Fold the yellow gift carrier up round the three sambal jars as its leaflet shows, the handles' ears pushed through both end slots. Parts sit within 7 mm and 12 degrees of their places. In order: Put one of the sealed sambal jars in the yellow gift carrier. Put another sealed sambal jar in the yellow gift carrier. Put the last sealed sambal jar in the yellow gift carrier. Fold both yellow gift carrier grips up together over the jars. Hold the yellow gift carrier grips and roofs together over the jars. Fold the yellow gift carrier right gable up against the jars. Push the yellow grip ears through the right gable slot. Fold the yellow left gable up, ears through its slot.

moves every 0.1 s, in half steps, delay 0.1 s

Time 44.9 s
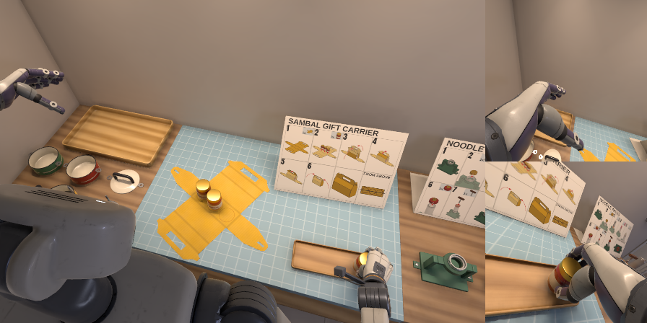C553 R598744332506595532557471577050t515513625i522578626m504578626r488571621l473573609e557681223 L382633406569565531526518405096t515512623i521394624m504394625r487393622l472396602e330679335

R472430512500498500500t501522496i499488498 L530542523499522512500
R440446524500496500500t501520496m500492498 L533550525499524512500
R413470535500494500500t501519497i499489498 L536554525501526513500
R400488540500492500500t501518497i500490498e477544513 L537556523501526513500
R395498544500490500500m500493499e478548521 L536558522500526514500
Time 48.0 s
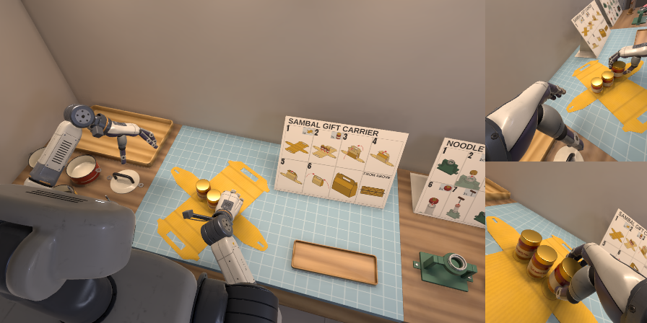C553 R485744382497595532533471590050t515513624i521578625m504578626r488571621l473573609e517723272 L411706414519595475420500440096t515512623i521394624m504394625r487393622l472396602e348689345

Le457452507
L500500500e459450506
Le464448507
Le467448506
R500500500 Le471448507
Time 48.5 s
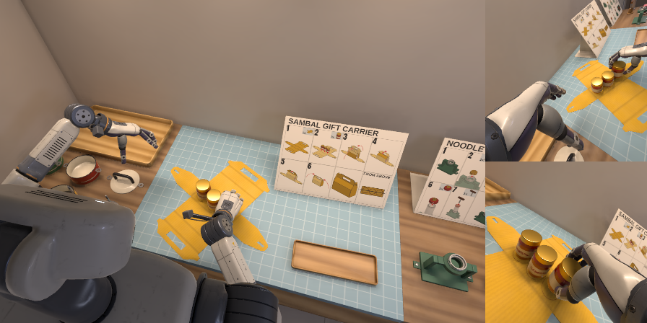C553 R485743382497595532533471590050t515513624i521578625m504578626r488571621l473573609e517723272 L412706415518595475420500441096t515512623i521394624m504394625r487393622l472396602e340679346

Le474448506
Le479454505
L498500499
hold
hold
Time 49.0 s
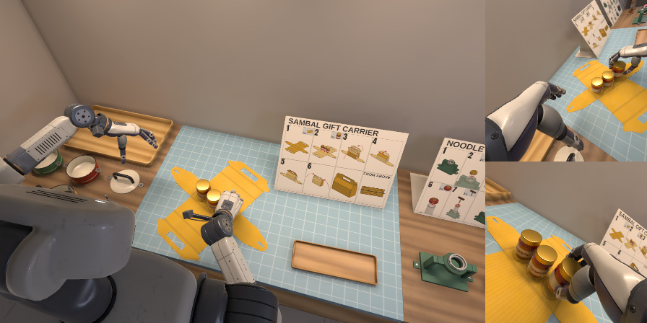C553 R485744382497595532533471590050t515513624i521578625m504578626r488571621l473573609e517723272 L411706415519595475420500440096t515512623i521394624m504394625r487393622l472396602e335668348

R498508499
R498516499
R499520497
R499520497
R501518498
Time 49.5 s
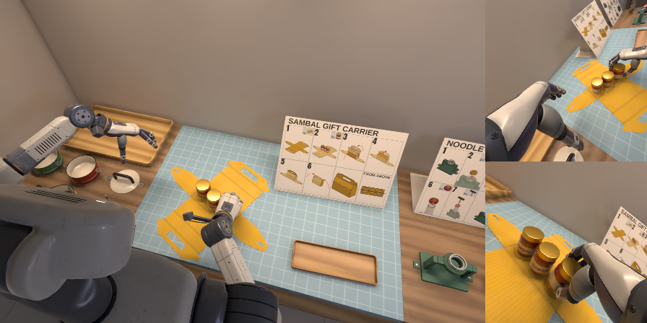C553 R485747382497595532533471590050t515513624i521578625m504578626r488571621l473573609e517724271 L411706415519595476420501440096t515512623i521394624m504394625r487393622l472396602e335668347

R500516500t500515498i500492499m500494499
R499508502t500505500i500497500m500498500
R500506500t500499500i500501500m500501500r500501500l500501500
Rt500497500i500503500m500503500r500504500l500504500
Rt500495500i500505500m500505500r500506500l500506500
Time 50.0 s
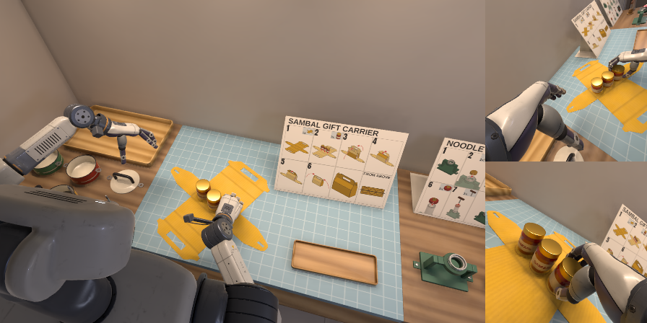C553 R485749382497595532533471590054t515511624i521580626m504580626r487573622l473575609e516724271 L411706414519595476420501440096t515512623i521394624m504394625r487393622l472396602e335668347

Rt500489500i500512500m500512500r500515501l500517499
Rt500493500i500509500m500509500r500515500
Rr500511500
Rr500505499l500503499
R500492500
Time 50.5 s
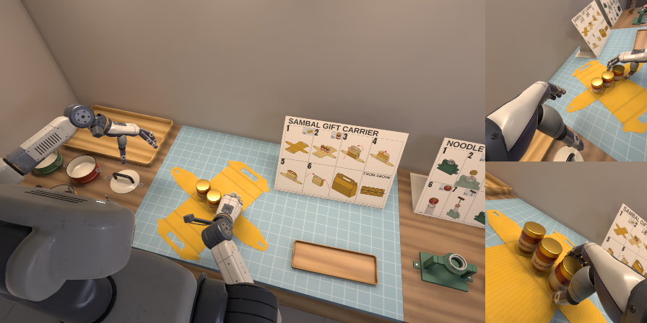C553 R485750382497595532533471590073t515502624i521590626m504591626r487590622l472592608e516724270 L411706415519595476420501440096t515512623i521394624m504394625r487393622l472396602e335668347

R498480499i500501500r500502500
R500458500
R500440500t500499500i500502500m500502500r500502500l500501499
R502426504
R504422508t500498500i500502500m500503500r500502500l500503499e507498536
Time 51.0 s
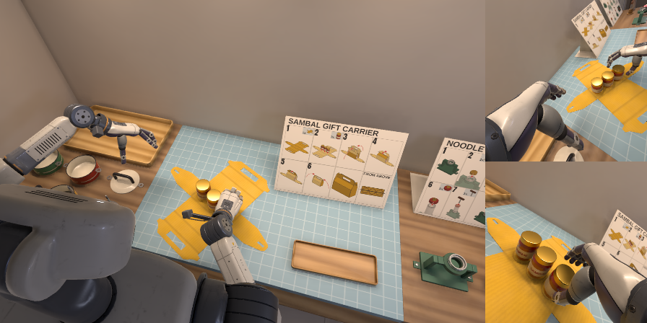C553 R485741382497595532533470590075t515502624i521592626m504592626r487593622l472592608e516724272 L411706415519595476420501440096t515512623i521394624m504394625r487393622l472396602e335668347

R515434525e512496547
R527458543t500498500r500502500
R529480546m500501499r500501500
R523492537
R512498521i500501500
